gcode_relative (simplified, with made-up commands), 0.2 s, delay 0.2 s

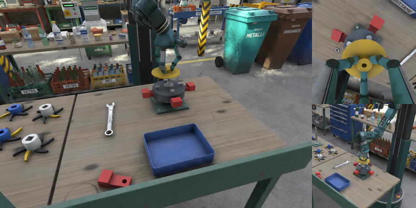R 524 173 178, 0 0 -100, 29 -96 0, 31, tips 0 -24 151, 20 12 151, -21 12 152. Base. Camera 1232 189 478, -82 -8 -57, -7 100 -3

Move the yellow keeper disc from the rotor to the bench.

G91 G1 X-11.5 Y-42.9 Z-14.5 A0.1 B0.0 C-6.4 S16.9
